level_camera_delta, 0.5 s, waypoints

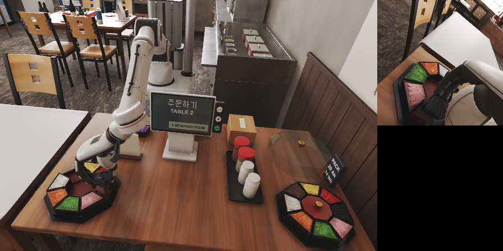R -281 633 516, 1 100 -1, -100 1 9, 51, tips 22 30 177, 34 101 178, 9 102 178, -14 61 79, -31 60 72. Base. Camera 719, 3 60 80, 100 -5 0

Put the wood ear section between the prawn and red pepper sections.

R501539499500501500486t501519496i499490498m500490497r500500500l501500500 B500500500
